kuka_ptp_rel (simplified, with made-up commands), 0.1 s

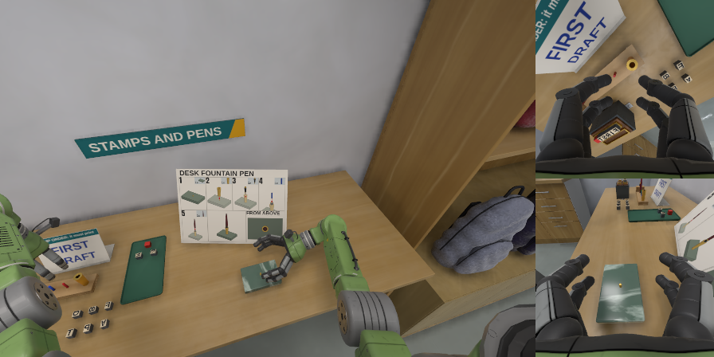R joints 11 1 55 22 109 -127 27, 500 -56 89, -11 92 -38, 99 11 0, 97, tips 18 -57 146, 18 56 146, -18 56 146, -18 -57 146. L joints 40 43 29 29 135 126 150, 541 573 152, 0 0 -100, -58 -81 0, 37, tips 18 26 147, 18 -26 147, -18 -26 147, -18 26 147. Torso joints 783. Base. Camera 119 -14 788, 75 -11 -66, -15 -99 0

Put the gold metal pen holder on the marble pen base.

R: GRIP(97.7)
L: PTP_REL {A1 -0.02, A2 -0.05, A3 0.06, A4 0.02, A5 -0.04, A6 0.04, A7 -0.01}
L: GRIP(37.3)
SET_base({forward 2.6, left -4.3, turn_left 0.04})
